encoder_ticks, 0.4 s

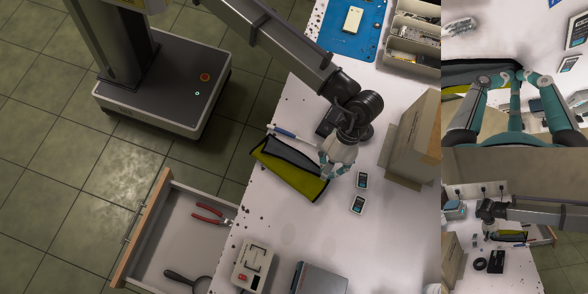R joints 25 195 195 -20 -81 24, 802 -442 293, 0 -37 -93, 68 -68 27, 2, tips 0 -8 146, 8 6 146, -7 6 147. Torso joints 532. Camera 637 -836 1242, -14 35 -93, 93 36 0
2333,195,195,1822,1126,2316,2,0,-8,146,8,6,146,-7,6,147,532

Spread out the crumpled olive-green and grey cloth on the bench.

2331,190,190,1780,1146,2310,33,0,17,129,-23,-13,119,26,-15,117,532
